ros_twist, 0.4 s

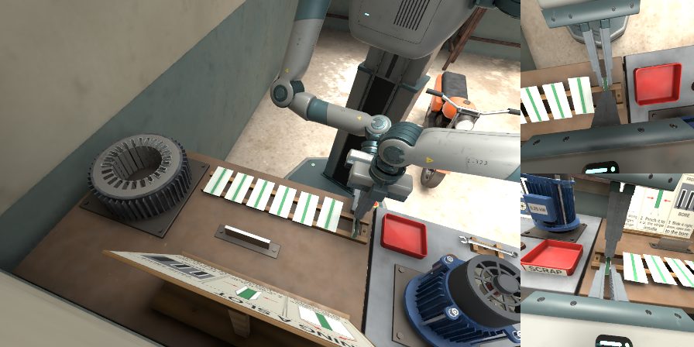R 422 200 24, 83 35 -42, 39 -92 0, 11. L 455 214 56, 0 0 -100, -39 92 0, 0. Base. Camera 919 258 670, -48 -42 -77, -68 73 2

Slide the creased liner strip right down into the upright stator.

right_twist: {linear: {x: 0.001, y: -0.001, z: 0.002}, angular: {x: 0.00, y: 0.00, z: 0.00}}
right_gripper: {position: 0.010}
left_twist: {linear: {x: 0.000, y: 0.000, z: -0.009}, angular: {x: 0.00, y: 0.00, z: 0.00}}
left_gripper: {position: 0.004}
cmd_vel: {linear: {x: 0.000, y: 0.000}, angular: {z: 0.000}}
